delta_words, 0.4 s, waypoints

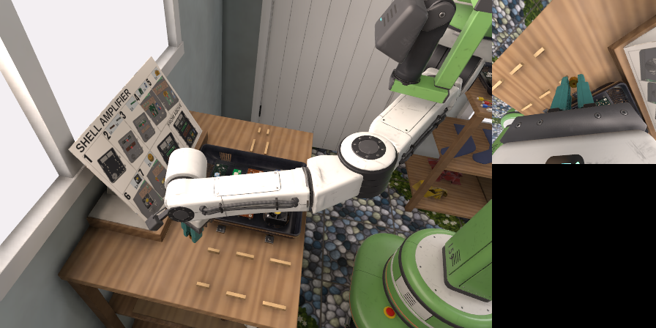R -86 677 402, 0 100 0, -80 0 60, 17. Base. Camera 778, 5 72 69, 100 -7 0

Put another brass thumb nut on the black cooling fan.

R right 34 up 10 away 18 ccw 42 close 8 B500500500
